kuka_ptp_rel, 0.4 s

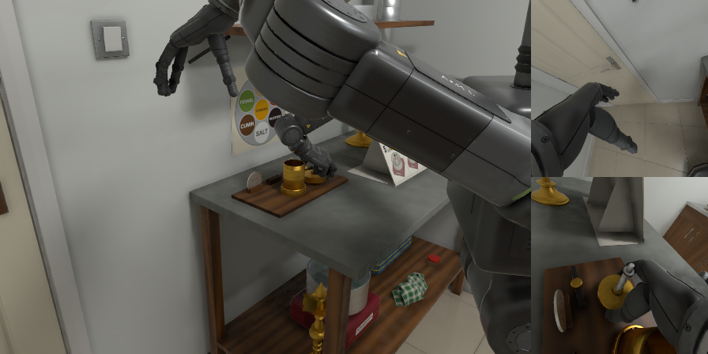R joints 100 59 -126 85 -98 100 12, 395 -526 41, 13 -33 -93, -93 -36 -1, 71, tips 15 6 125, 23 92 126, 6 91 125, -10 40 61, -21 39 55. L joints 120 18 -83 80 -100 93 -118, 532 31 410, 0 0 -100, -100 0 0, 96, tips 15 12 123, 21 -106 124, 4 -106 125, -13 -107 122, -28 -104 102. Torso joints 291. Base. Camera 251 674 530, 23 -89 -38, -97 -25 0

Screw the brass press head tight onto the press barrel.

R: PTP_REL {A1 0.92, A2 0.45, A3 0.15, A4 0.54, A5 -0.01, A6 0.93, A7 -0.25}
R: GRIP(56.3)
R: SET_ring({ring_x 0.2, ring_y 0.8, ring_z -3.5})
R: SET_little({little_x -0.8, little_y 1.1, little_z -2.6})
